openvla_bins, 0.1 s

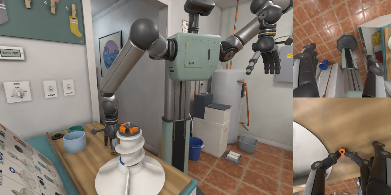R -163 262 686, 1 98 20, -44 -18 88, 6, tips 0 -12 144, 23 82 143, 0 12 146, -23 85 143. L 530 -123 640, 1 98 20, -96 7 -28, 126, tips 0 76 145, 23 -74 147, 0 -74 147, -23 -74 147. Base. Camera 425, -1 -98 -20

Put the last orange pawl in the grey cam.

128 126 127 128 128 128 0 128 128 128 128 128 128 128 128 128 128 128 128 128 128 128 128 128 128 255 128 128 128 128 128 128 128 128 128 128 128 128 128 128 128
